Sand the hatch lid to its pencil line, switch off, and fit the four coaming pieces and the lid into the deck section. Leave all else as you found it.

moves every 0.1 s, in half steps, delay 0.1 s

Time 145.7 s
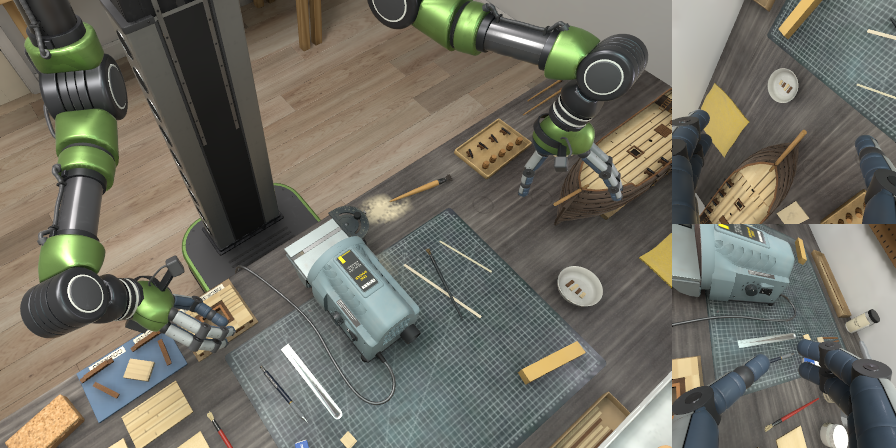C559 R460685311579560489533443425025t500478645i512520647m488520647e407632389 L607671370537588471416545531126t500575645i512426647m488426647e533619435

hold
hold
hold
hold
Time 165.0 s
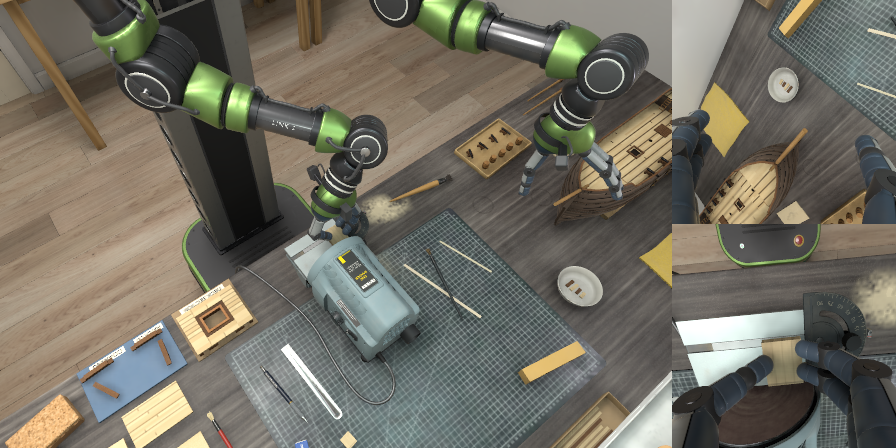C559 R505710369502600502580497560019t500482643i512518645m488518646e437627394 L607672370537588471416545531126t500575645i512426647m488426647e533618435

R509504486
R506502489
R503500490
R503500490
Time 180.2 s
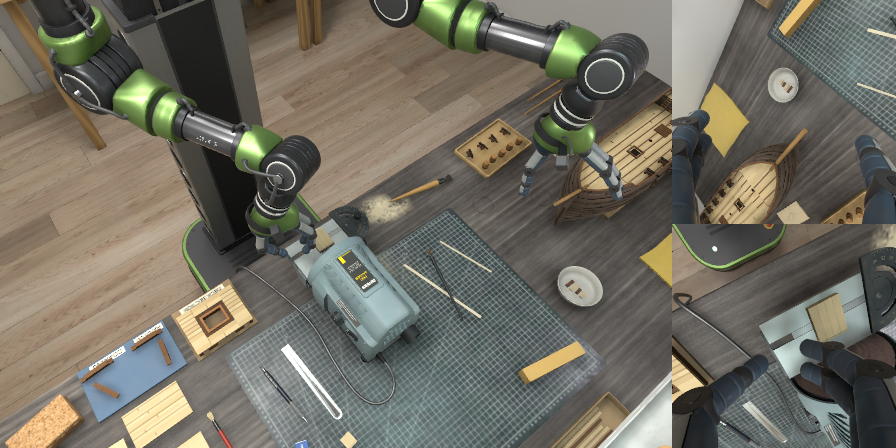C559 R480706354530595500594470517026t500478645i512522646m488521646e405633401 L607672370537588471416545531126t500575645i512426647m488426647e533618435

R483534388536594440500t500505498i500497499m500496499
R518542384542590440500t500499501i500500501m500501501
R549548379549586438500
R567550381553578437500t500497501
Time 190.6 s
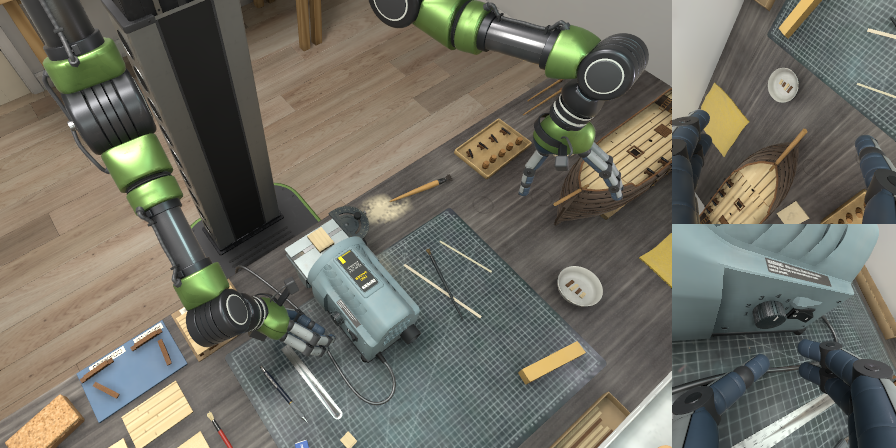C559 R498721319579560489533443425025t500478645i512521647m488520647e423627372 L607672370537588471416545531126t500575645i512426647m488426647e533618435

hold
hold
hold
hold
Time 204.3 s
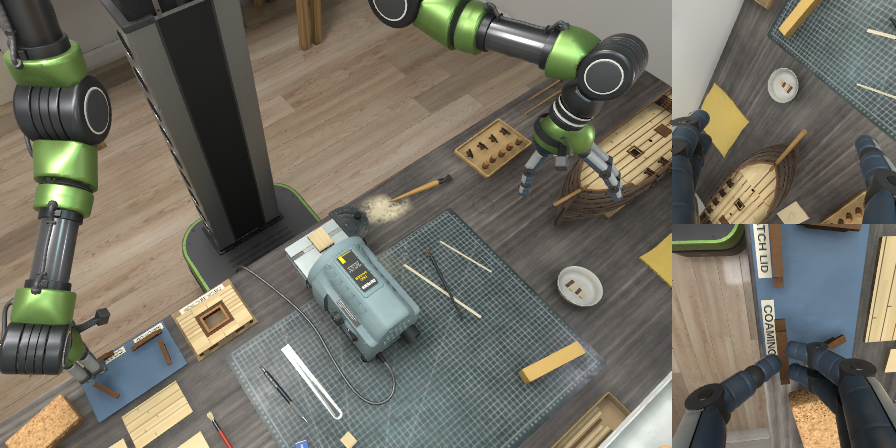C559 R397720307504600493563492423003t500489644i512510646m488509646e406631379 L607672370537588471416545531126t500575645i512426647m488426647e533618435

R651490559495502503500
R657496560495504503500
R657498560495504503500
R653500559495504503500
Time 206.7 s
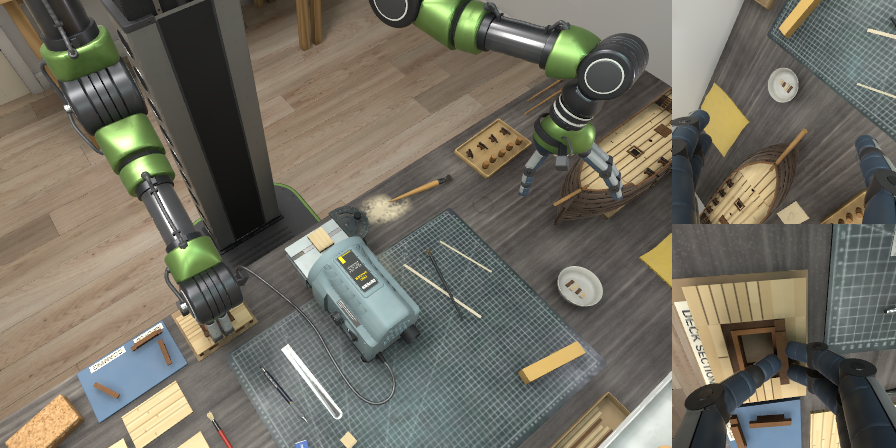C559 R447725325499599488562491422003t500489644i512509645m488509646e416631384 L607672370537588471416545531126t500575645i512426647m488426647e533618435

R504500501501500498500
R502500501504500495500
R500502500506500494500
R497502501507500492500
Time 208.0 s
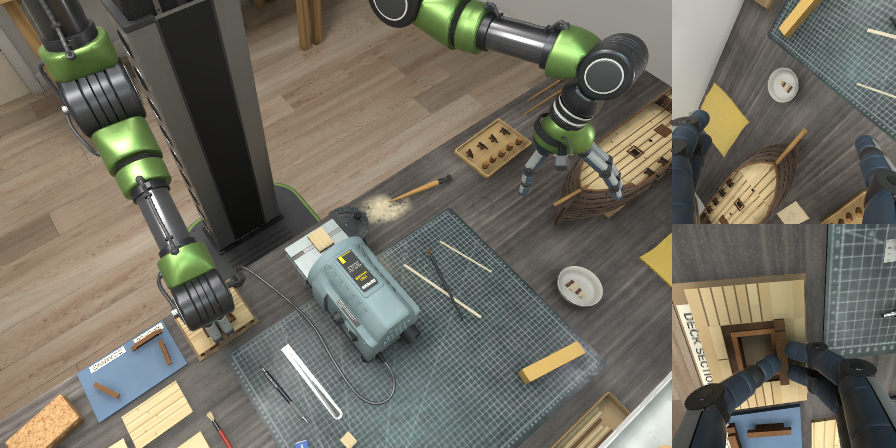C559 R447726325505600492561491422003t500489644i512509645m488509646e416631383 L607672370537588471416545531126t500575645i512426647m488426647e533618435

Rt500499500i500501500m500501500
Rt500498500i500502500m500502500
Rt500498499i500504500m500504500
hold
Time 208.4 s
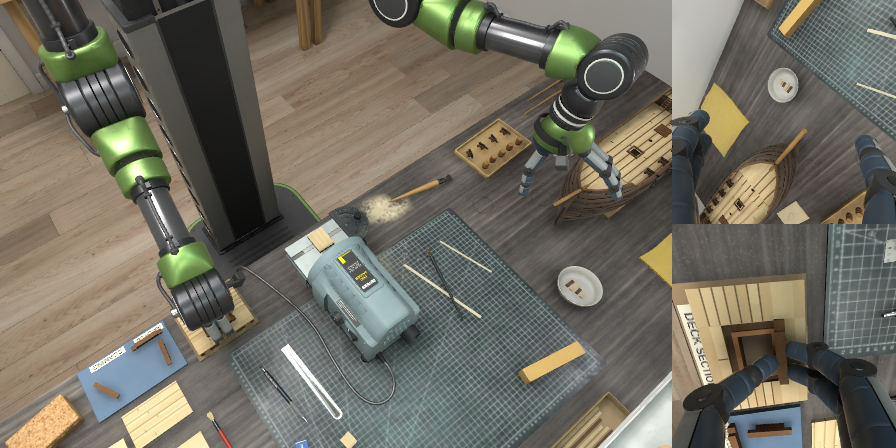C559 R447726325505600492561491422007t500486645i512510645m488510645e416631383 L607672370537588471416545531126t500575645i512426647m488426647e533618435

hold
Ri500503501m500503501
R499498502i500503501m500503501
R499490502t500501500i500503501m500503501
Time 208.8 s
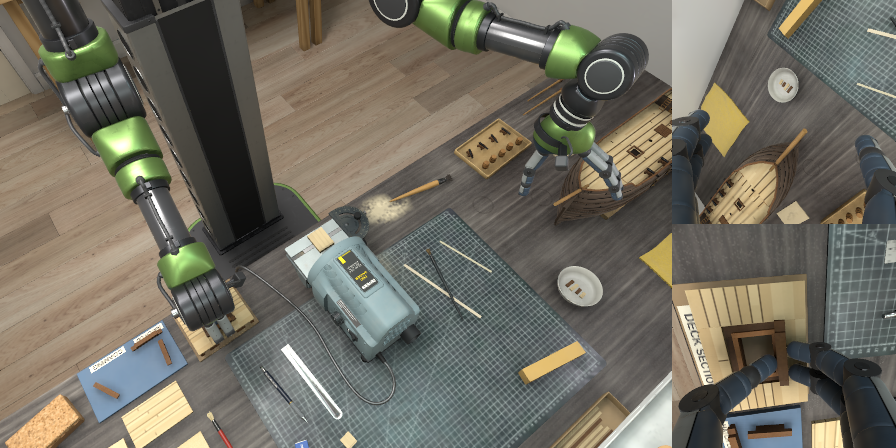C559 R448726325505600492561491422009t500485644i512512645m488511645e416631383 L607672370537588471416545531126t500575645i512426647m488426647e533618435

R497480501i500503501m500503501
R497480501t500500501m500503501
Rt500498501i500502501
Rt500497501
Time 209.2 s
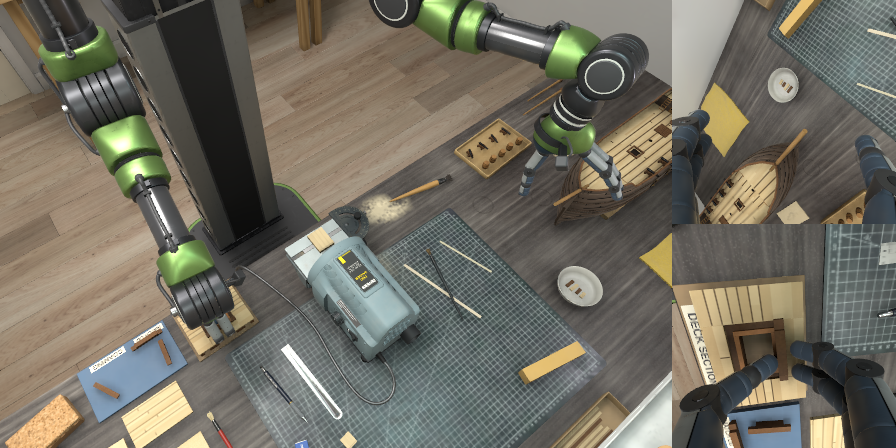C559 R448724325505600492561491422012t500485644i512514646m488514646e415631384 L607672370537588471416545531126t500575645i512426647m488426647e533618435

hold
Ri500501500m500501500
hold
R496496501
R482480498
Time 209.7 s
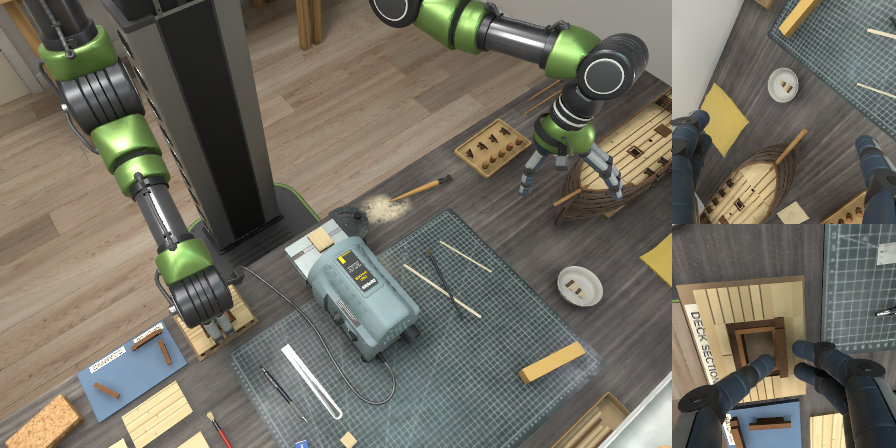C559 R447723325505600492561491422016t500483645i512516646m488516646e415631384 L607672370537588471416545531126t500575645i512426647m488426647e533618435

R462466494
R428466490
R396476484502500501500
R369488482
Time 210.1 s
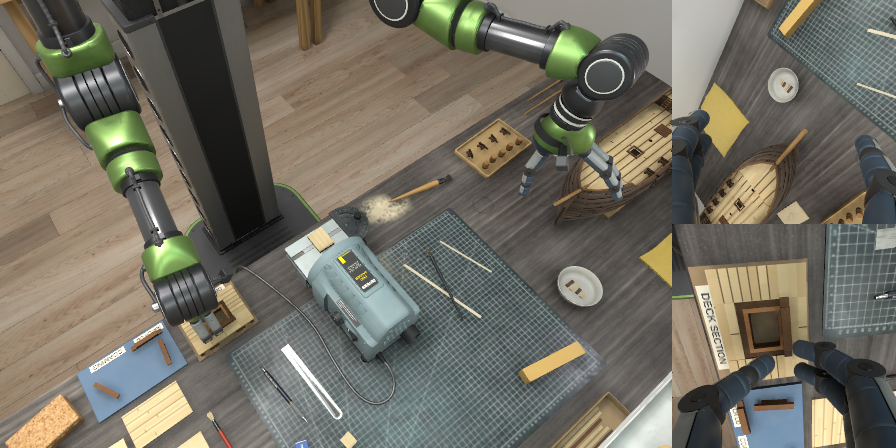C559 R439719324505600493561491422016t500483645i512516646m488516646e411632388 L607672370537588471416545531126t500575645i512426647m488426647e533618435

R360496479502500501500
R368506481
R385516485
R413528489
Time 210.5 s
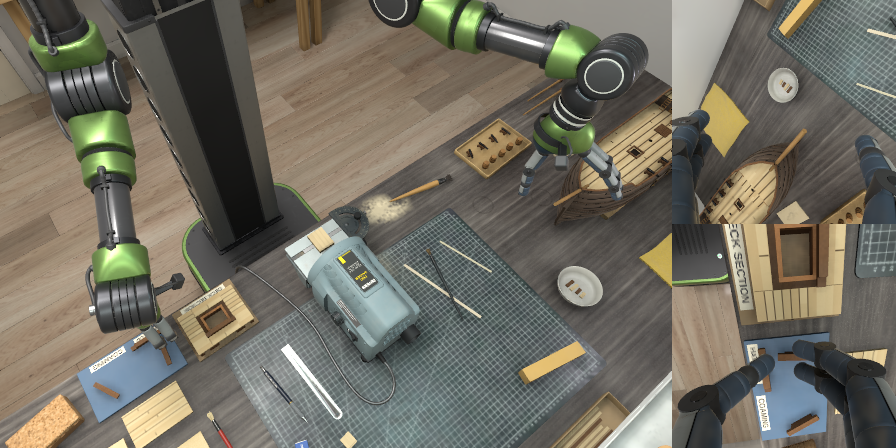C559 R419719321506600494561492422016t500483645i512516646m488516646e408632390 L607672370537588471416545531126t500575645i512426647m488426647e533618435

R438538491
R462532494
hold
R491508501
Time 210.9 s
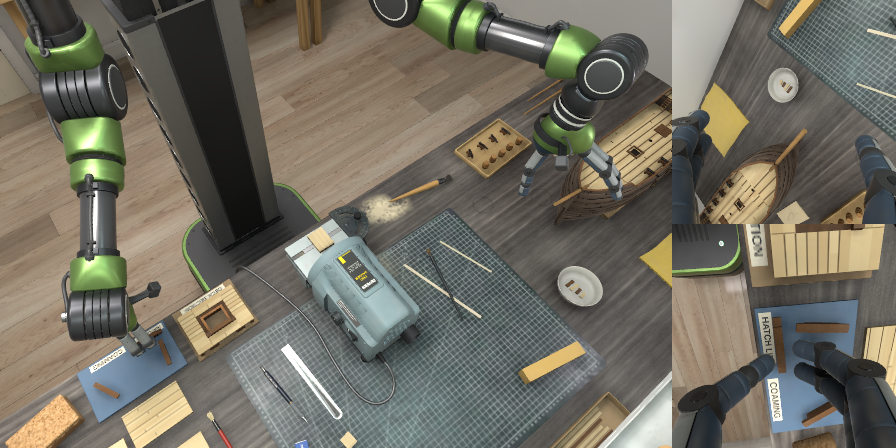C559 R411724319505600494561492422016t500483645i512516646m488516646e407632387 L607672370537588471416545531126t500575645i512426647m488426647e533618435

hold
R499500502500500500500
hold
R499500502
R499510502
R499520502
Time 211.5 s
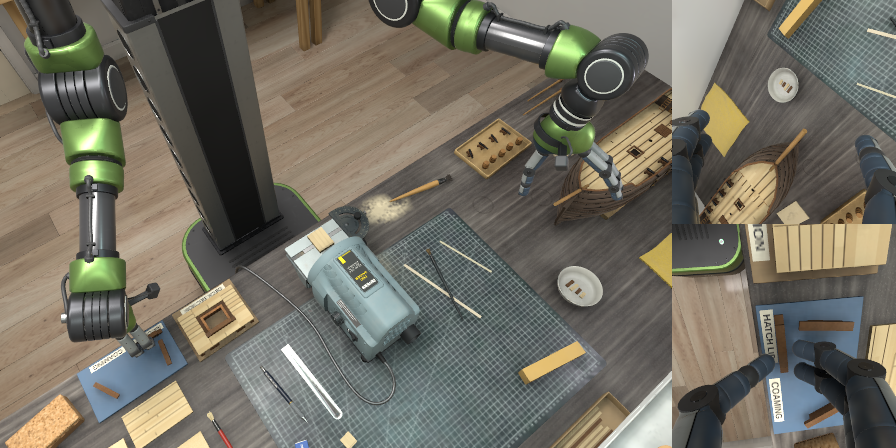C559 R411725320505600494562492422016t500483645i512516646m488516646e407632387 L607672370537588471416545531126t500575645i512426647m488426647e533618435

R499526502
R499526502
R499518502
hold
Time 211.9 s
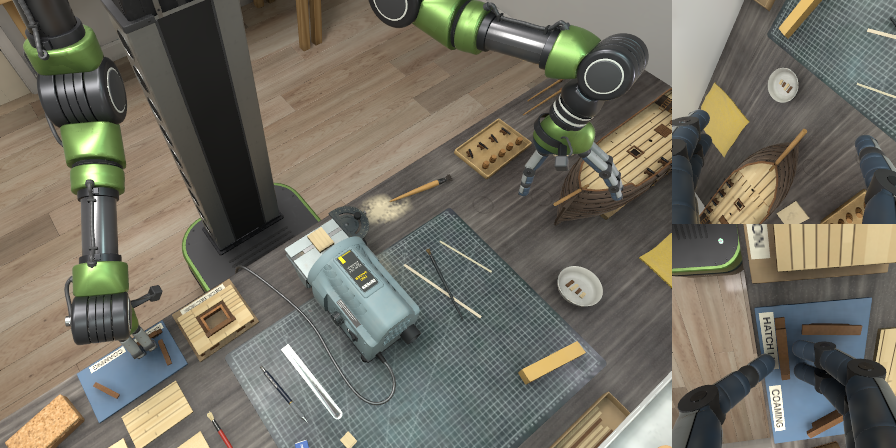C559 R411728320505600494561492422016t500483645i512516646m488516646e408632385 L607672370537588471416545531126t500575645i512426647m488426647e533618435

hold
R499502502t500503501i500496500m500496500
hold
Rt500503501i500496500m500495500
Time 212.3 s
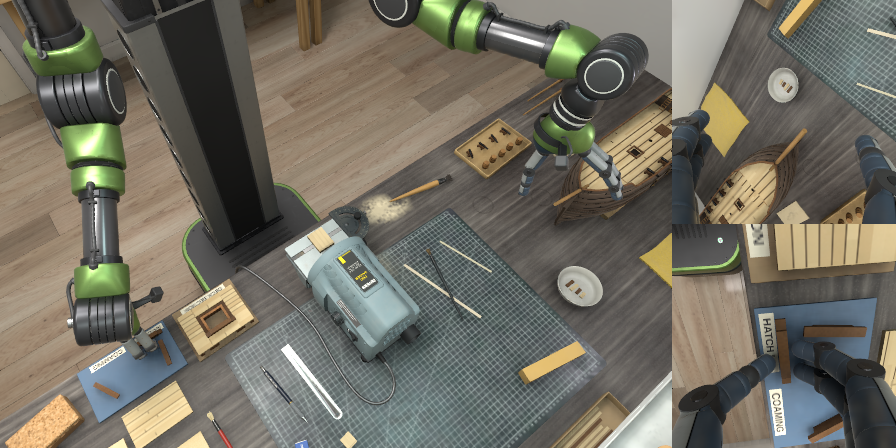C559 R411729320505600494561492421012t500484645i512514646m488514646e408632385 L607672370537588471416545531126t500575645i512426647m488426647e533618435

Rt500505500i500495500m500495500
Rt500505500m500495500
Rt500506500i500495500m500495500
Rt500502500i500499500m500499500
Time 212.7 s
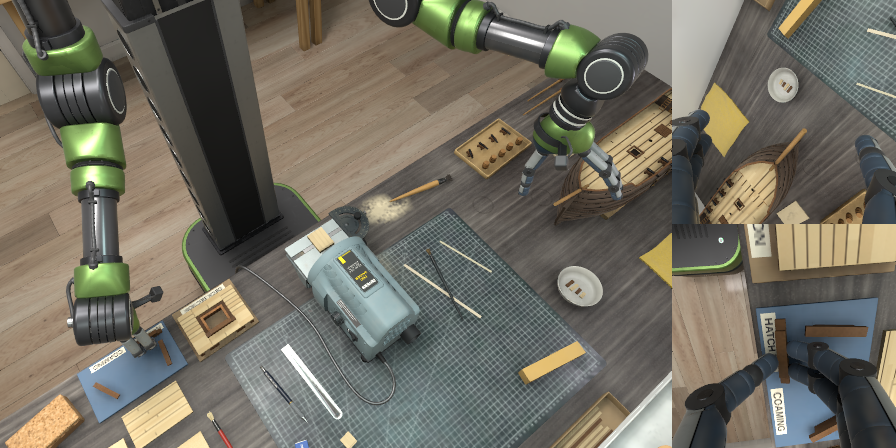C559 R410729320505600494561493421007t500486646i512510647m488510647e408632385 L607672370537588471416545531126t500575645i512426647m488426647e534618435

Rt500509495i500494497m500494497
Rt500517491i500488494m500488494
Rt500522488i500484492m500484492
Rt500519490
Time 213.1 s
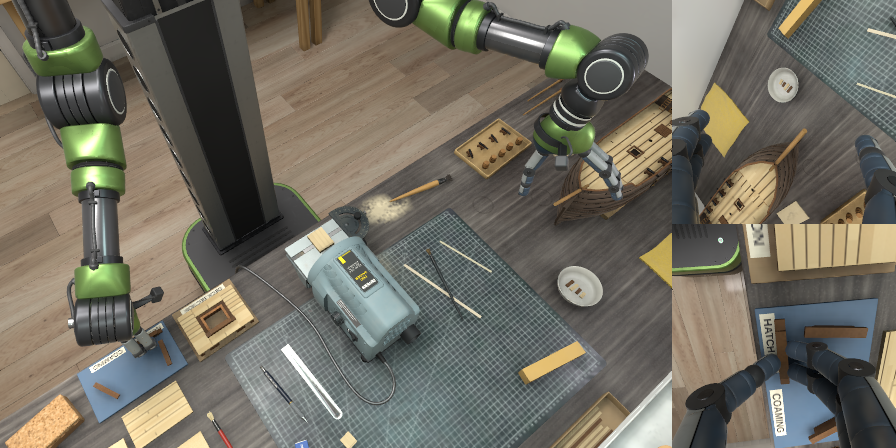C559 R411729320505600494562492422003t500489644i512510646m488509647e408632385 L607672370537588471416545531126t500575645i512426647m488426647e534618435

Rt500518491
hold
Rt500517492m500483492
hold
hold
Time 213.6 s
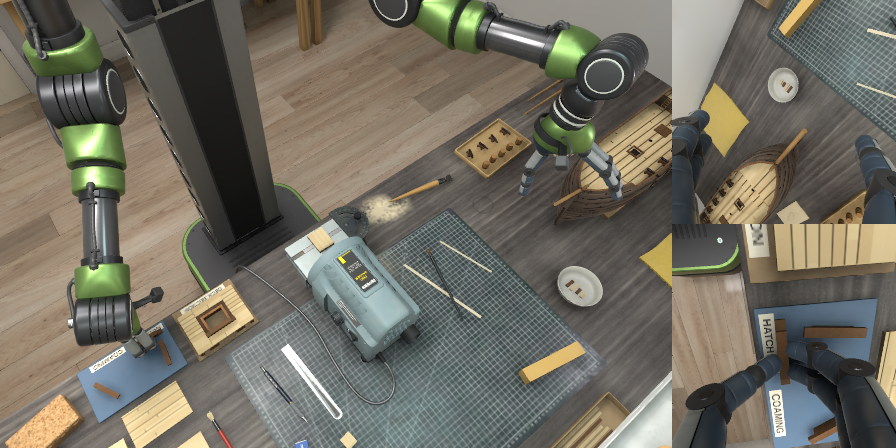C559 R411729320505600494561492422003t500490644i512510646m488509647e408632385 L607672370537588471416545531126t500575645i512426647m488426647e533618435

R503472503
R512446508
R538432520497500501500
R568436536495500503500
R601456553492500504500
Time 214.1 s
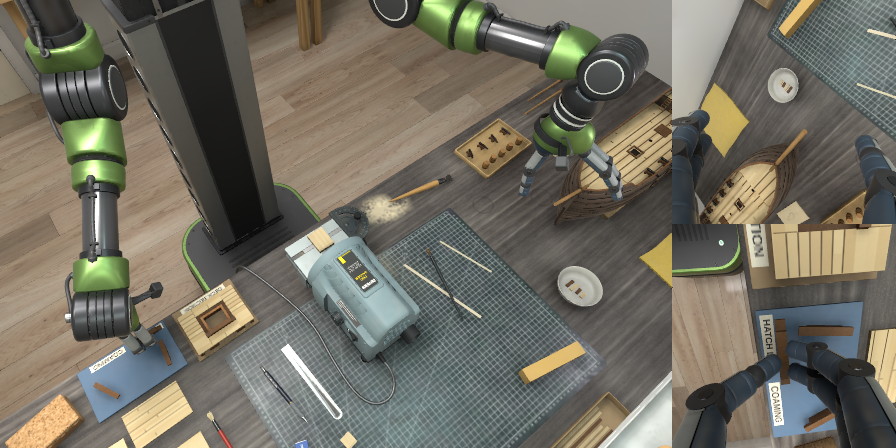C559 R414722321505600493562492422003t500489644i512510646m488509647e407632391 L607672370537588471416545531126t500575645i512426647m488426647e533618435

R620476563490500505500
R617494562490500505500
R602508555492500504500
R577520541495500503500
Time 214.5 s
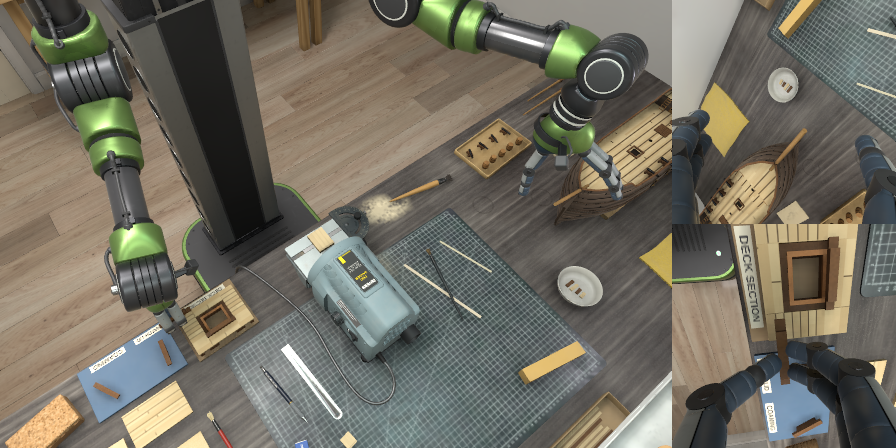C559 R431718329501599488562490422003t500489644i512510646m488509647e407633397 L607672370537588471416545531126t500575645i512426647m488426647e533618435

R555530530
R532526519
hold
Rt500516493i500483492m500483491
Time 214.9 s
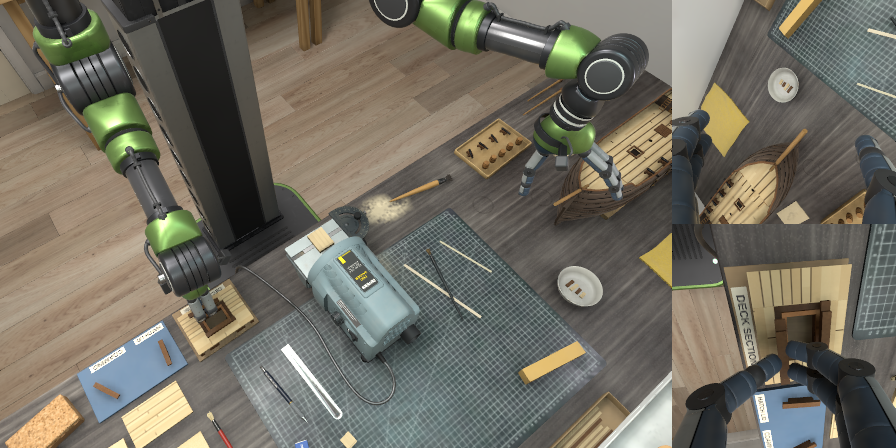C559 R440722334500599486562489422003t500489644i512510646m488509647e408633396 L607672370537588471416545531126t500575645i512426647m488426647e533618435

hold
R499500502501500498500
hold
hold
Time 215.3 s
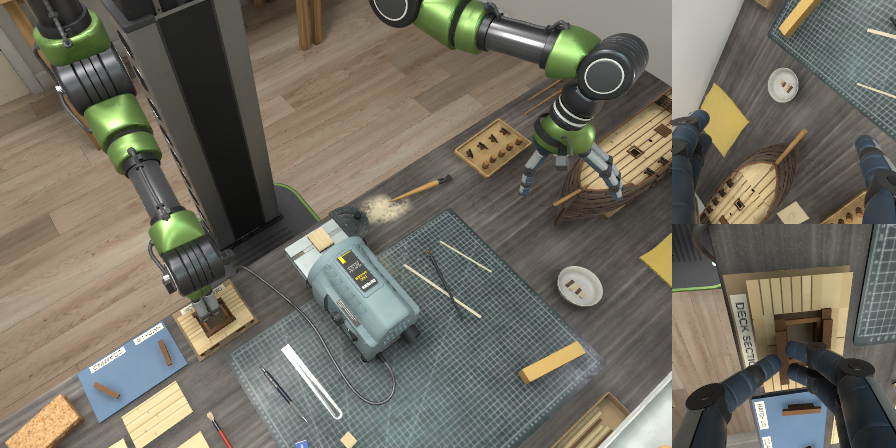C559 R440723334501599486562489422003t500489644i512509646m488509646e408633396 L607672370537588471416545531126t500575645i512426647m488426647e533618435

R498504499502498501500
R499510497506498502500
R501512498
R500512500
R499510504
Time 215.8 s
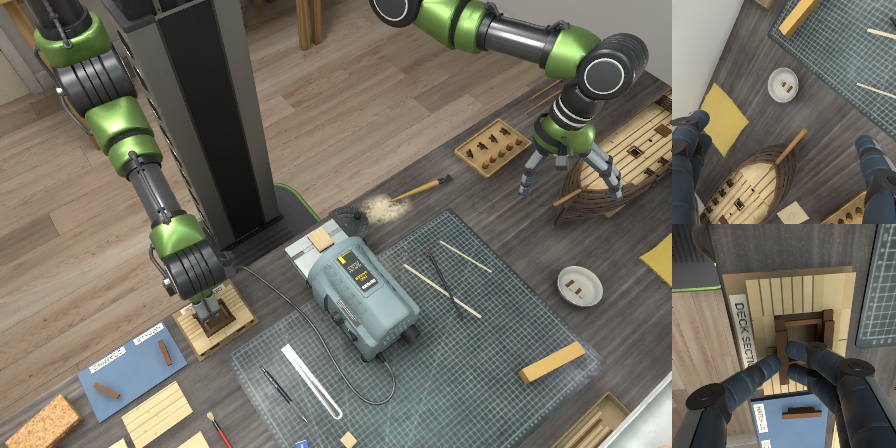C559 R440724334500599489563491423003t500489644i512509646m488509646e409632394 L607672370537588471416545531126t500575645i512426647m488426647e533618435

hold
R500502506
hold
R500502506501500498500
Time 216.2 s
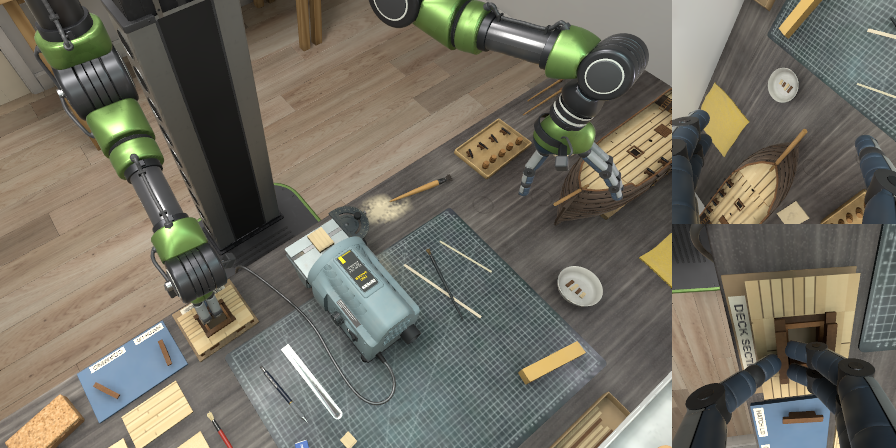C559 R440725334500599489563492423003t500489644i512509646m488509646e410632394 L607672370537588471416545531126t500575645i512426647m488426647e533618435

R501500504
R501502504504500495500
R499502502507500492500
R499504502507500490500
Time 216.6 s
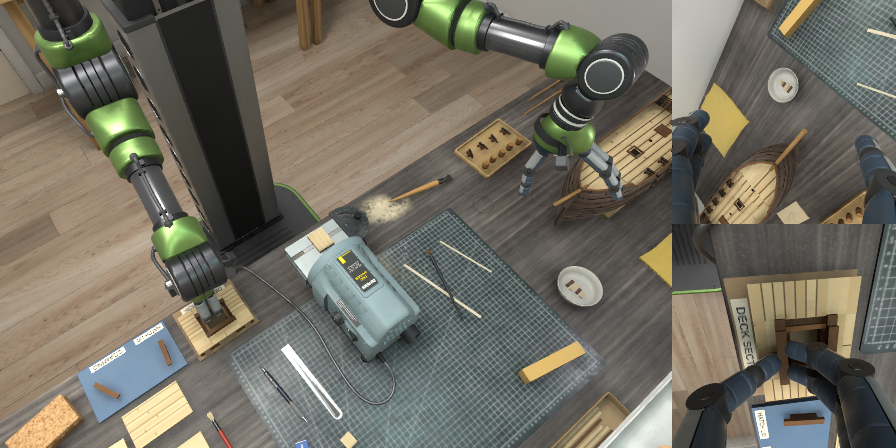C559 R441725335501599490563491422003t500489644i512509646m488509646e409632394 L607672370537588471416545531126t500575645i512426647m488426647e533618435

R497504501507500490500
hold
R499504502
hold
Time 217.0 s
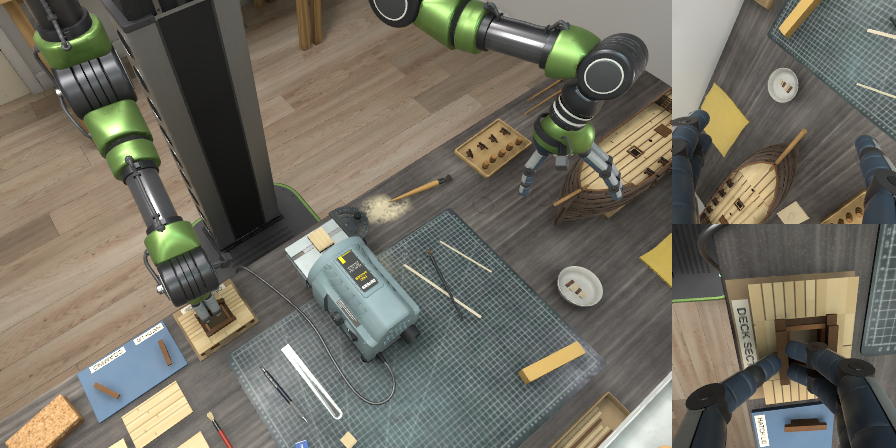C559 R441725335506600494562491422003t500489644i512509646m488509646e409632393 L607672370537588471416545531126t500575645i512426647m488426647e533618435

hold
Rt500512495i500487494m500487494
Rt500504498i500495498m500495498
Rt500499500i500501500m500501500
Rt500498500i500502500m500502500
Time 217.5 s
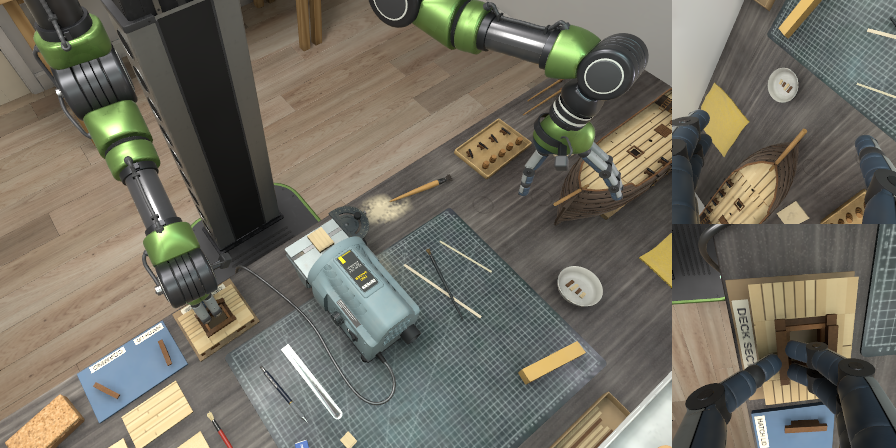C559 R441725335506600494562491422004t500489644i512510647m488510646e409632393 L607672370537588471416545531126t500575645i512426647m488426647e534618435

Rt500496501i500503500m500503500
Rt500495501i500503500
Rm500502500
Rt500494501
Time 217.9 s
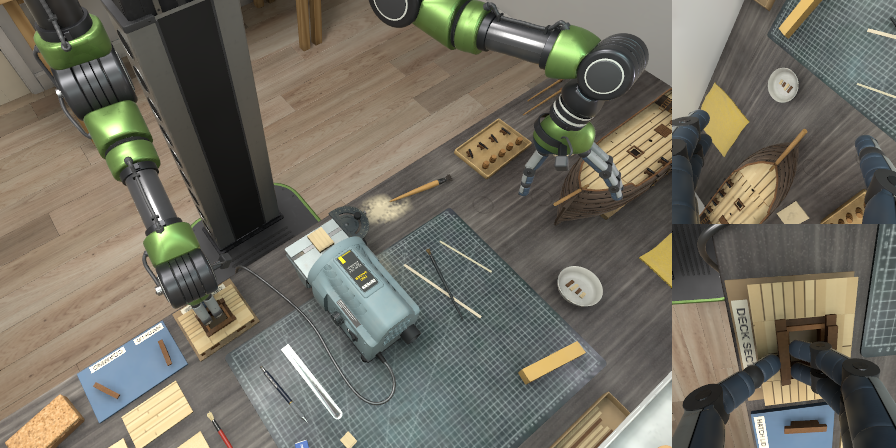C559 R441725335506600494562491422008t500488643i512514647m488513647e409632393 L607672370537588471416545531126t500575645i512426647m488426647e533618435

R499500504
R499492504t500494502
R497482503t500494502
R497482501t500495502
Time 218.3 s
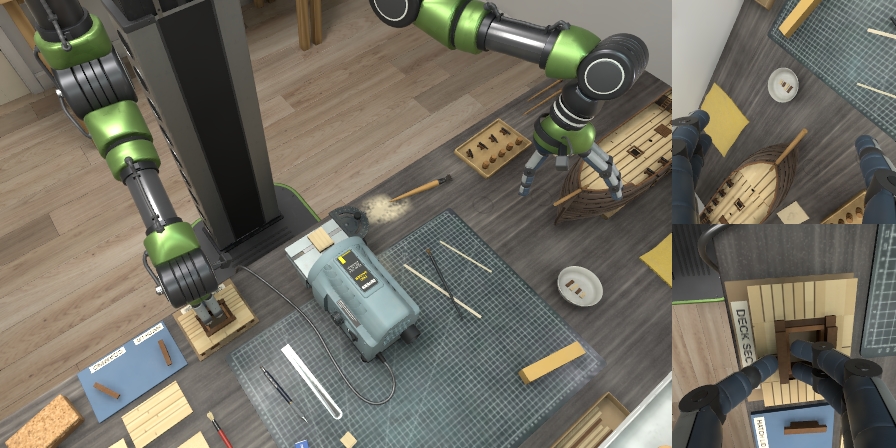C559 R441725335506600494562491422014t500484644i512515647m488514647e409633394 L607672370537588471416545531126t500575645i512426647m488426647e533618435

Rt500500501i500501500m500502500
Ri500502500
Rt500502500
hold
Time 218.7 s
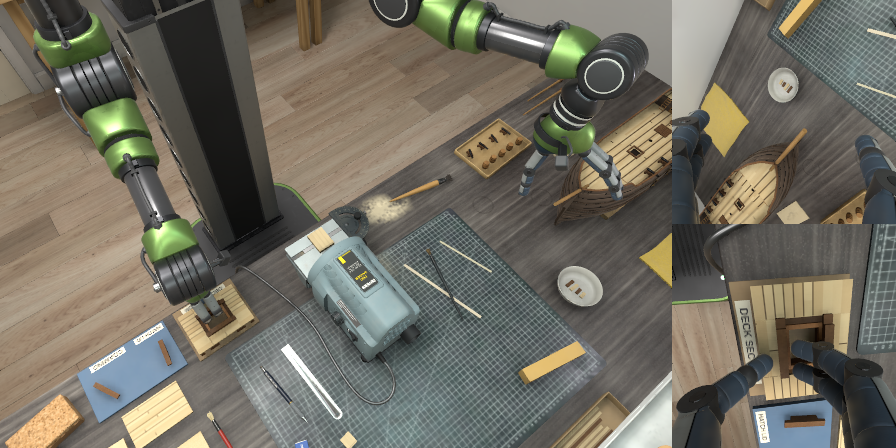C559 R441723335506600494562491422016t500482646i512516647m488516647e409633394 L607672370537588471416545531126t500575645i512426647m488426647e533618435

Rm500501500
R498496499
R492482493500506500500
R484468484502518501500i500499500
R476466476502544501500
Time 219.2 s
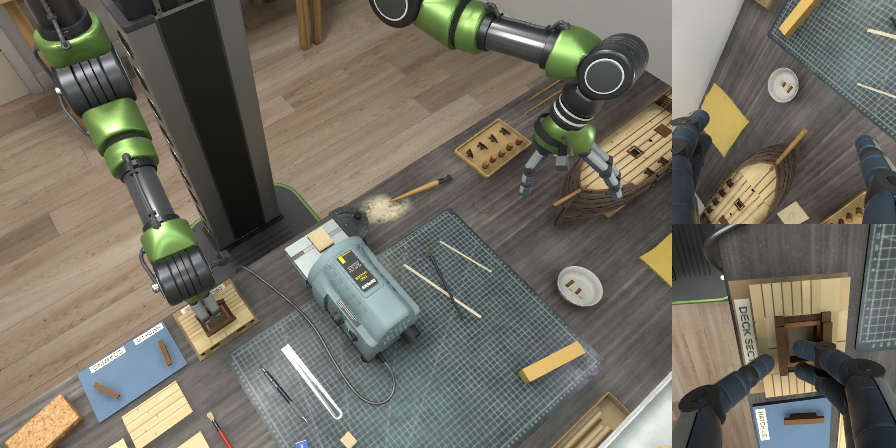C559 R440721334506600494560491420017t500483645i512516647m488516647e409633394 L607672370537588471416545531126t500575645i512426647m488426647e533618435

R473476473504570501500
R470486468504590501500m500499500
R467494464506602502500
R466496462506606502500
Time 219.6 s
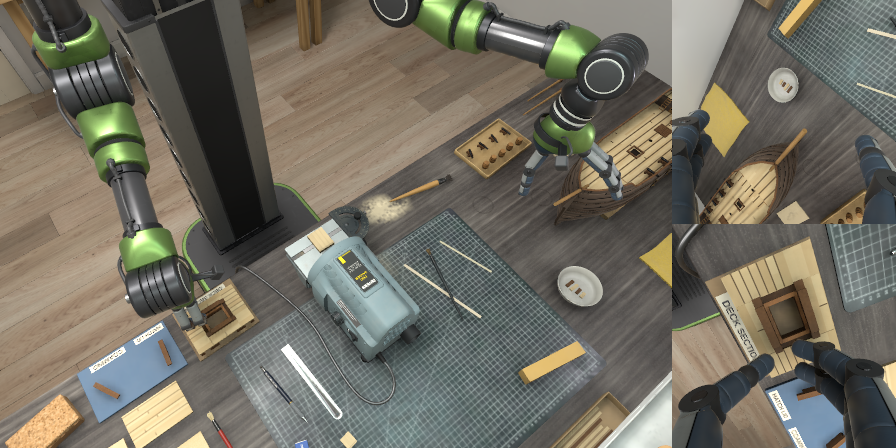C559 R436718329503600494523493403016t500483645i512516647m488516647e409632392 L607672370537588471416545531126t500575645i512426647m488426647e533618435

R464498461504608501500
R464498461501608503500
R464498461499608502500
R465500464499608502500
